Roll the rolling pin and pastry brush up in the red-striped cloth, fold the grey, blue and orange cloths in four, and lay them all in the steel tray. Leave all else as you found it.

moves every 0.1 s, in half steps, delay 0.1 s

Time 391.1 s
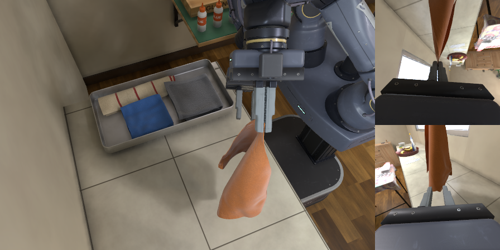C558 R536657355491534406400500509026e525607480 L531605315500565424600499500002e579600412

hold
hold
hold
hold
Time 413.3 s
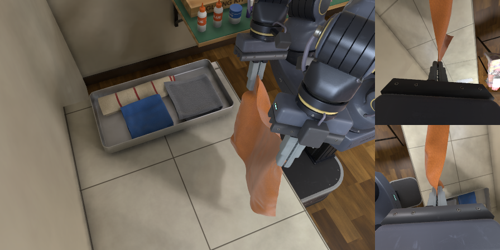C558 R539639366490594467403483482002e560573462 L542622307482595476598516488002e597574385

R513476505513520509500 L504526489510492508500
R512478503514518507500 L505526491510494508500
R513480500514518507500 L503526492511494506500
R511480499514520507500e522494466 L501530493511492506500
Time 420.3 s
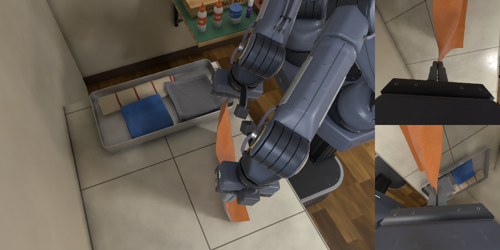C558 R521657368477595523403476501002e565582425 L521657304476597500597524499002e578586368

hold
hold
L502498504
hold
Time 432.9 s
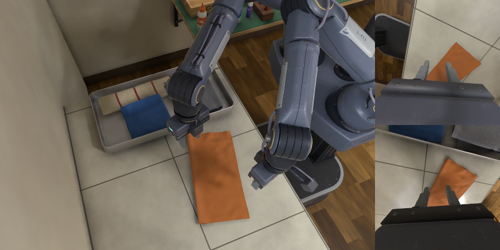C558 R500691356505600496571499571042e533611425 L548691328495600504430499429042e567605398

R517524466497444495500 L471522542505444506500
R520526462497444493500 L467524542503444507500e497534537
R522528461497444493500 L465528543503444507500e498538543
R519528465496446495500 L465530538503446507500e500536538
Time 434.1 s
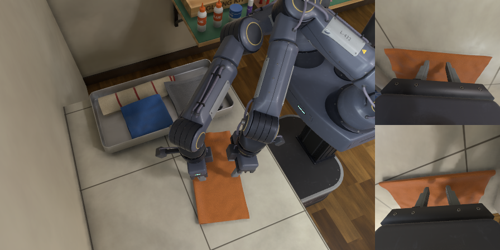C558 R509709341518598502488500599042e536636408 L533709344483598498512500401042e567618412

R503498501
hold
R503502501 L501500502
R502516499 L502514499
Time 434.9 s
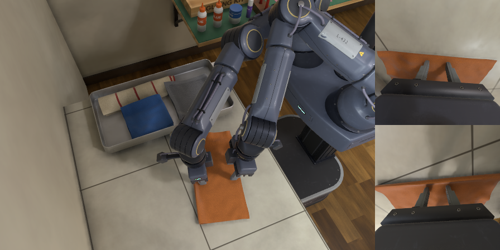C558 R510714340518598502488500599042e537640406 L533713344482598498512500401042e565620411

R503508503 L500504500
hold
L500504500
R503506503
R503506503500500500492 L503504501500500500492
hold
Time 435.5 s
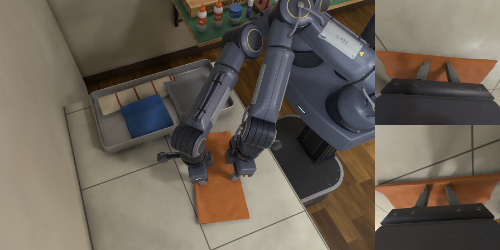C558 R510714340517598502488500599042e537640406 L532714343482598498512500401042e565620411

hold
L503502501
L503502501500500500503
hold
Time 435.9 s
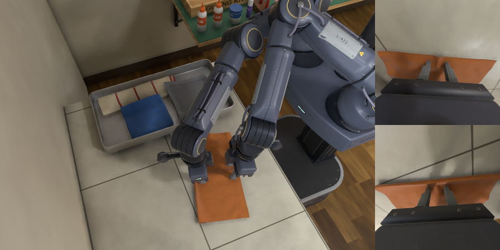C558 R510714340517598502488500599034e537640406 L532714343482598498512500401034e565620411

R503506501500500500496 L501504502500500500496
hold
hold
hold
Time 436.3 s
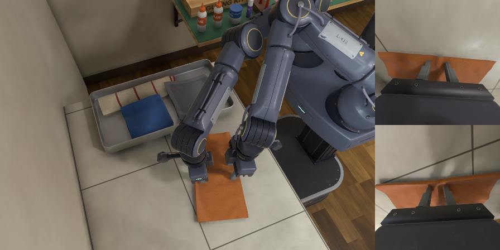C558 R510714340517599502488500599030e537640406 L532714343482598498512500401036e565620411

hold
R503508503
R503506503502500499493 L503504501500500500494
hold
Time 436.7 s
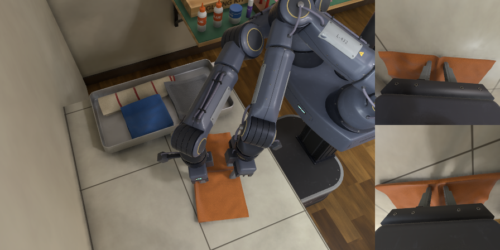C558 R510714340517598502488500599030e537640406 L532714343482598498512500401025e565620411

hold
R503506503499500498504
hold
hold
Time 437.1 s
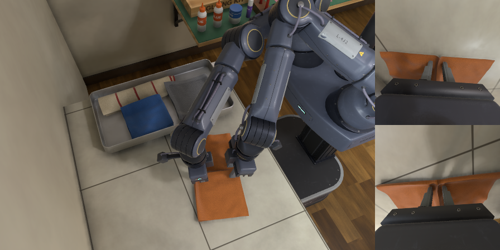C558 R510714340518598502488500599024e537640406 L532714343482598498512500401025e565620411

R503508503500500500495 L503504501500500500495
hold
hold
R503506503
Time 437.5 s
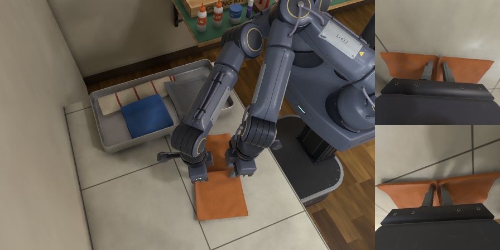C558 R510714340517598502488500599019e536640406 L532714343482598498512500401020e565620411

hold
hold
R503508501502500499494 L503504501500500500494
hold
R503506503500498500493 L503504501500500500493
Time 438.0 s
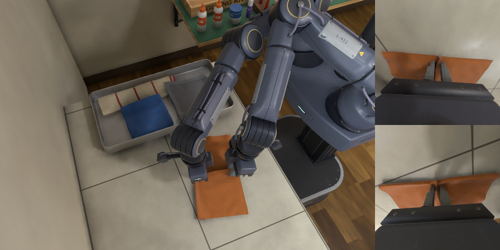C558 R510714340518598502489500599014e537641406 L532714343482598498512500401014e565620411

R503506503500498500493 L503504501502500499493
R503508503500500500500
hold
R503506503
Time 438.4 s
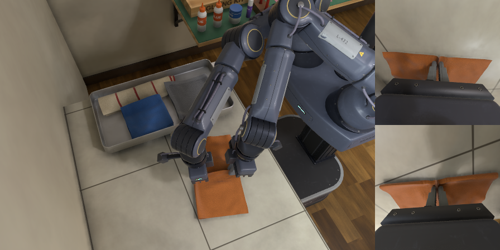C558 R510714340517598502488500599006e537640406 L532714343482598498512500401006e565620410

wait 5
R503508503
hold
hold
R503506503
hold
hold
hold
R503508503 L503506501
hold
L503504501
R503506503
hold
hold
R503508503
hold
hold
R503506503
hold
hold
R503508503
hold
hold
R503506503
hold
hold
R503508503
hold
hold
hold
R503506503
hold
hold
R503508503
hold
hold
R503506503
hold
hold
R503508503
hold
hold
hold
R503506503
hold
hold
R503508503
hold
hold
hold
R503506503
hold
hold
R502496504 L503494501
R502486504 L503484501
R502474504500500500495 L503474501499498498495
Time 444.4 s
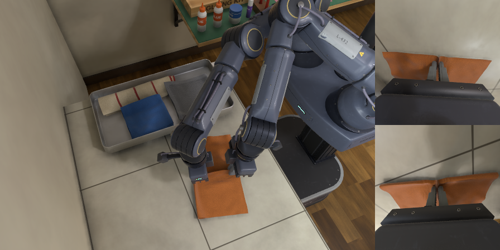C558 R509713340517598502488500599005e537639406 L532713343482598498512500401005e565619410

R503468503 L503468501
R503464501 L503466501
R501462502 L503464501
R503460505500502500500 L502460504500504500500
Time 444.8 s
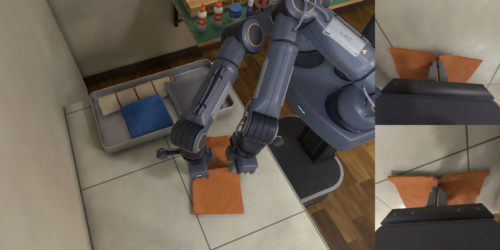C558 R510707340517598502488500599003e537635407 L532707343483599498513500401004e568615411

R502456510501506502500 L503456505499508498500
R503452512501510502500 L503452507499510498500e515482508
R503448516500510500500 L502448510500510500500e518482509
R503444521500510500500 L503446512500510500500
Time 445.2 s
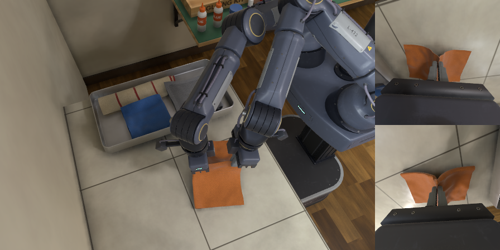C558 R510697342517599502493500600003e536627411 L533697344484599498507500400004e572610413

R502442523501510502500 L501444513499510498500
R499444522501508502500 L501444513499508498500
R497446521500510500500 L499446512500510500500
R497448521499516503500 L496448511500516500500
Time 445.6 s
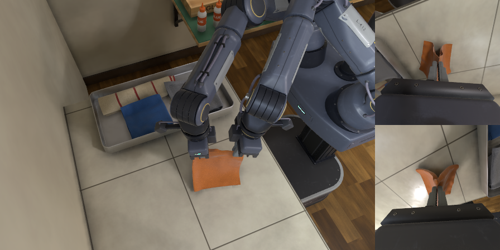C558 R509684347516599500501499600003e535617416 L533683347484599499499499400004e577605415

R493446523498520505500 L493446510499520503500
R491446524496522506500 L490446511498522505500
R490446527495524504500 L487448510496524506500
R487446528497524503500 L485448509495524504500
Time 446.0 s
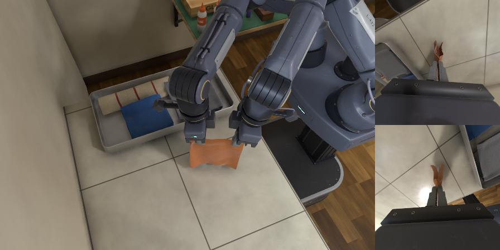C558 R508674351512599496515502599003e536607424 L531674349482598501486498401004e582599414

R486448531498524505500 L483446510495524504500e511484495
R486448531498522505500 L478446510498524505500e510484493
R487450530498520505500 L480452509498522505500
R491468519499514503500 L489472505499514503500
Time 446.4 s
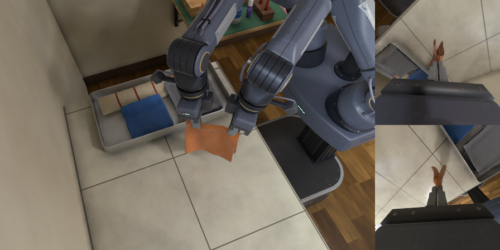C558 R504662358508599492532505595003e537599432 L526662351479598502468495405004e584595413

L498490501
hold
hold
hold
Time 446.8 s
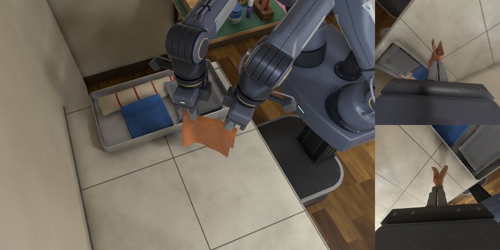C558 R503660359507599492535505593003e537599433 L525660351478598502465494407004e585595412

hold
L503500501
hold
L503500501
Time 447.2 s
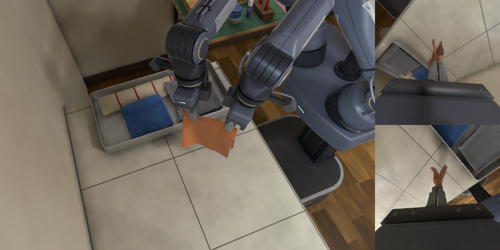C558 R503660359507599492535505593003e537599433 L525660351478598502465494407004e585595413

hold
hold
hold
hold
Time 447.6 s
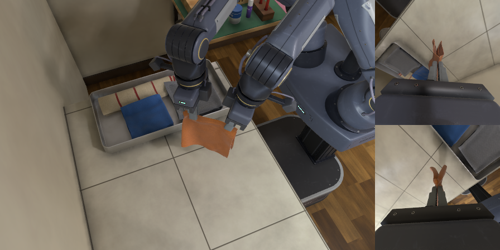C558 R503660359507599492535505593003e537599433 L525660351478598502465494407004e585595413

hold
hold
hold
hold
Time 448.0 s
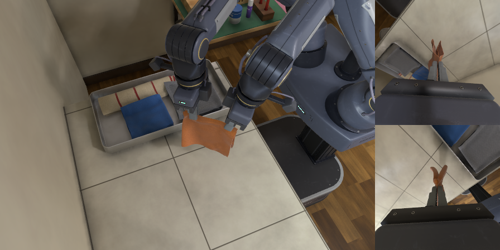C558 R503660359507599492535505593003e537599433 L525660351478598502465494407004e585595413

hold
hold
hold
hold
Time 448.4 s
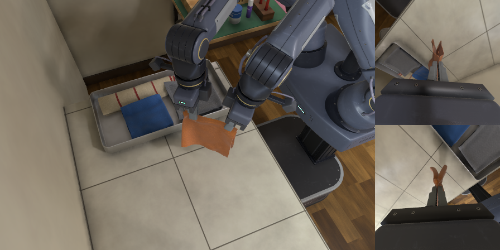C558 R503660359507599492535505593003e537599433 L525660351478598502465494407004e585595413

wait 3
R476494509497510503500 L472494502496510502500
R450490516495520504500 L441490501494520505500
R439490521494524505500 L428490502494522505500
R442492522494522505500 L429490504494522505500
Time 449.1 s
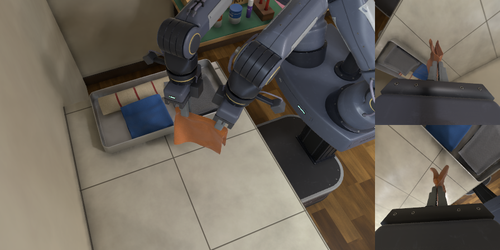C558 R495659362504599489546508589003e536600434 L515659351476597502455491411004e581596409

R443490524494522505500 L431490508494522505500
R446492525494524505500 L432492510495524504500
R447494524496524506500 L434494511495524504500
R447494524496522506500 L437494512494522505500
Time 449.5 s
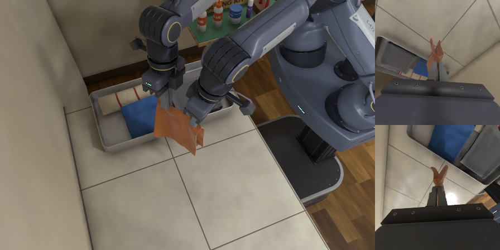C558 R482657367498599484560514579003e534601437 L499657353474597502440486421004e574599404

R448494526494522505500 L436494514494522505500
R450496530494524505500 L439494515494522505500
R450496530494524505500 L440496517494522505500
R450496530494522505500 L440496519494524505500
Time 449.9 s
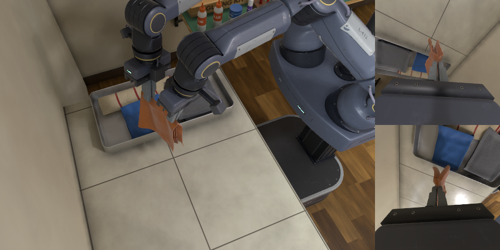C558 R470657373491598481572520567003e531602440 L485657356472596501429480433004e568604398

R453498531495522504500 L443498520495524504500
R455498532496522506500 L443498520494522505500
R455498532493520508500 L445500523493518508500
R456498534492516510500 L446498525492516510500
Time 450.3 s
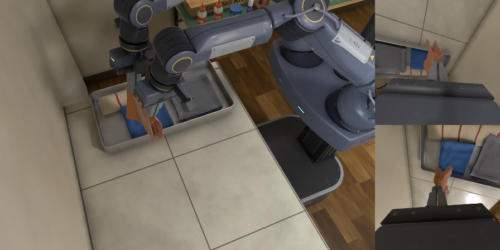C558 R459657380484596479580525554003e529603443 L472657361469595501420475446004e562609392

R457500535490514511500 L446500527491514513500
R457502535490514511500 L446502527491514513500
R458506537490514511500 L447504529490514511500
R459506539490514511500 L446506532490514511500
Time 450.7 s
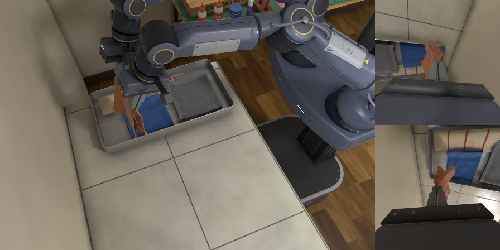C558 R449658388474593474583536543003e528602450 L460657367461592498417464457004e558616388

R460506538490514511500 L447506533491514513500
R462506537490514511500 L453506533491514513500
R480502523494510507500 L474504521494510507500
hold
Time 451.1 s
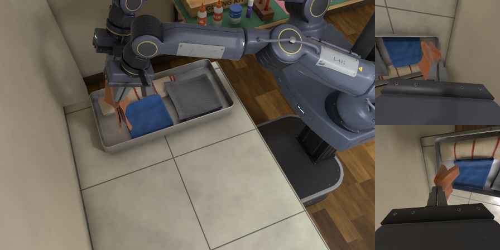C558 R442659395465589470584544533003e528601456 L450659374454589496416456467004e554624381

R504498498
hold
hold
hold
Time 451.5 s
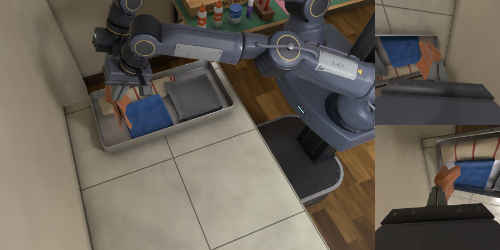C558 R442659395465589471584544532003e528601456 L450659374454589497416456468004e553624380

L507498497
R503496497
hold
hold
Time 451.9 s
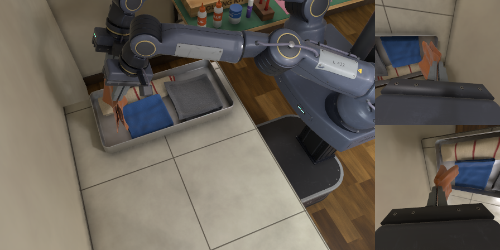C558 R442659395465589471584544532003e528601456 L450659373454589497416456467004e554624380

hold
hold
hold
hold
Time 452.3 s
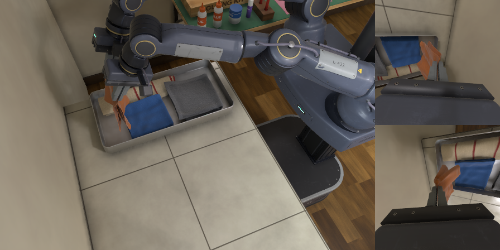C558 R442659395465589471584544532003e528601456 L450659373454589497416456467004e554624380

hold
hold
hold
hold
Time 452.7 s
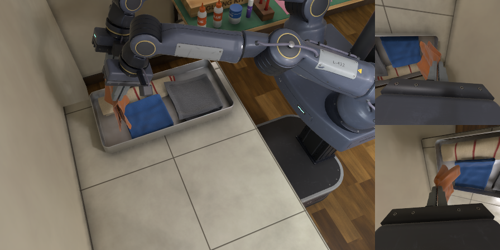C558 R442659395465589471584544532003e528601456 L450659373454589497416456467004e554624380

R497508499498500505500 L499508498498500505500
R491518500497500508500 L492520497497500508500
R489522501497500508500 L490524498497500508500
R490522498497500508500 L491522495498500510500
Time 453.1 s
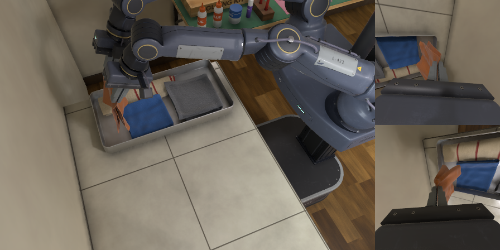C558 R440663395461587469582548532003e527602457 L448662373451587496418452468004e554624385

R495518498498500510500 L495518498498500510500
R497516499498500510500 L500518500495500509500
R500516500 L502518499
R500518500 L504516498
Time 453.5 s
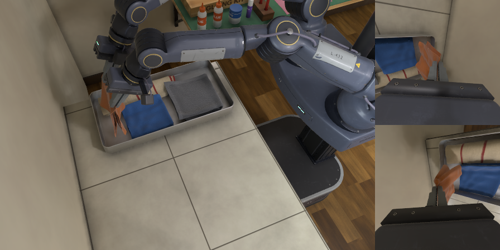C558 R438667395456584468579553531003e527602458 L447667373446584494421447469004e556624392

R502518499 L504518498
R504516500 L504516500
R505514502 L506516499
R507516501 L506516499
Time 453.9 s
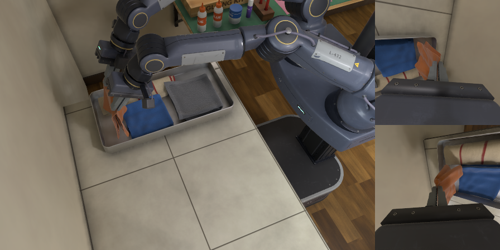C558 R438671395456584468579553531003e527603458 L447671373446584494421447469004e556625394

R510516502 L512516501
R518516505 L518516505
R527516510 L526516508
R532516512 L533516509
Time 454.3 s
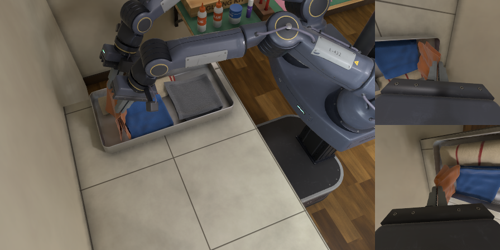C558 R442676396456584468579553531003e527601459 L451676375446584494421447469004e558625399

R535516513 L536516512
R539516513 L539516513
R542518516 L543518513
R545520517 L546522514
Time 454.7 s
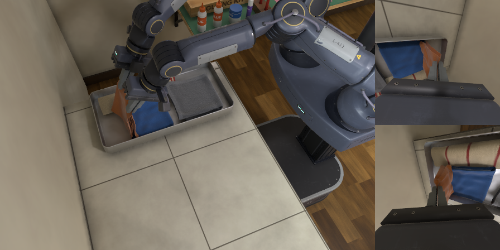C558 R449679399456584468579553531003e531597462 L458679377446584494421447469004e563621408

R547526516 L547526516
R547530516 L547530516
R548536518500500500500 L550536517
R545538517 L548538518
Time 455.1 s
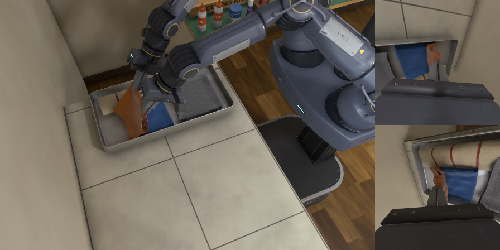C558 R460687403456584468579553531003e534593464 L469687382446584494421447469004e569619417

R542540516501500497500 L542540516500498496500
R542540516503500492500 L542544514503498492500
R539538513503500492500 L539540513505500491500
R536540512503500492500 L536538512503502492500
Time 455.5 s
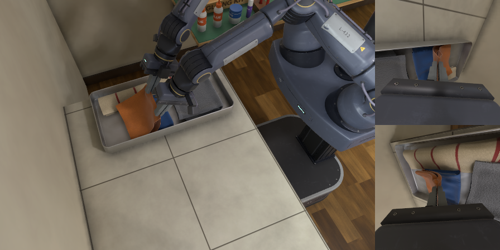C558 R468695406460586469581549532003e535592463 L476696385450586495419451467004e572619421

R531536510504500494500 L531536510501500493500
R526532508504500494500 L526532508502500495500
R521530508 L520530506503500497500e498512505
R517528508503500497500 L516526506503500497500e498514505
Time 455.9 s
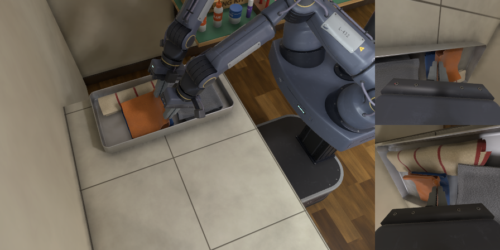C558 R474704409464589471583545533003e534593462 L482704387454589497417455467004e573620423

R510514502501500497500 L512516501
R504502500
hold
hold
L502498499
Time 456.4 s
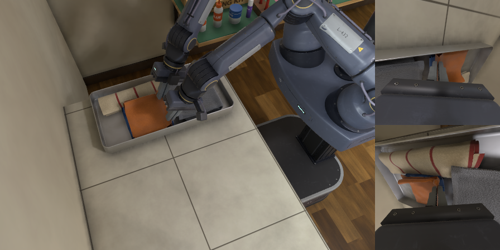C558 R474705409465589471583544533003e533594462 L483705387454589497417456467004e573621423

hold
R502498499500500500519 L504498498500500500519
L504500498
R504500498 L502500499
L502500499
hold
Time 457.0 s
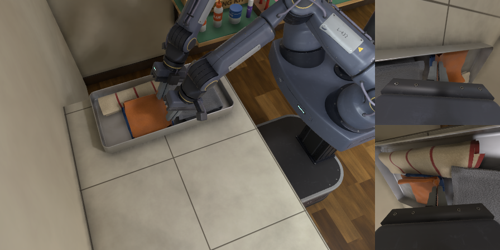C558 R474706409465589471584544533007e533594462 L483706387454589497417456467017e573622423

L502498499500502500500
L503498501
R504498500 L505498502
R508496503 L508496503
